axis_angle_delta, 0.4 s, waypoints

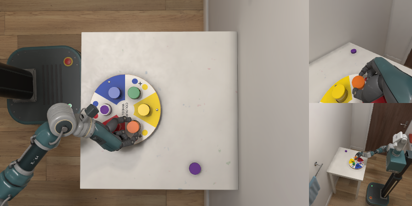R 491 -211 71, 61 29 -74, 41 -91 -2, 20, tips 15 22 124, 15 71 125, 6 44 67, -10 42 59, -21 40 54. Camera 589 -172 1052, -2 3 -100, 100 -4 -3

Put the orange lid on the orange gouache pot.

position: 0.0 -0.2 -1.0; rotation: -0.71 -0.02 -0.70 0.6; gripper: 0.5; thumb: 0.0 0.5 0.0; index: 0.0 -0.4 -0.1; middle: 0.0 0.0 0.0; ring: 0.0 0.0 0.0; little: 0.1 0.0 0.2
